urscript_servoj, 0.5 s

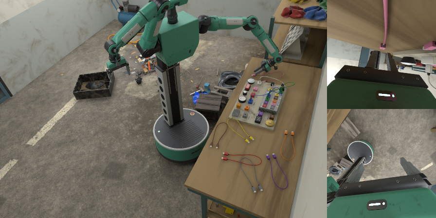R joints 153 -10 103 123 32 64 89, 263 -537 510, 0 0 -100, 0 -100 0, 110. L joints 60 71 -112 57 140 -90 22, 336 608 39, -44 -65 -61, 83 -56 0, 30. Torso joints 773. Base. Camera 1622 -906 1471, -66 31 -68, 52 85 -12
servoj([2.6654, -0.1771, 1.7907, 2.1519, 0.5633, 1.1201, 1.5489]) # right
rq_move(0) # right
servoj([1.0484, 1.2425, -1.9608, 0.9894, 2.4419, -1.5754, 0.3780]) # left
rq_move(186) # left
set_torso([0.773])
set_base([0.000, 0.000, 0.0000])

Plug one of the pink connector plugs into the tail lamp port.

servoj([2.6659, -0.1779, 1.7905, 2.1526, 0.5633, 1.1201, 1.5491]) # right
servoj([1.0238, 1.2233, -1.9572, 0.9621, 2.4516, -1.5656, 0.3652]) # left
set_base([0.000, 0.000, -0.0003])
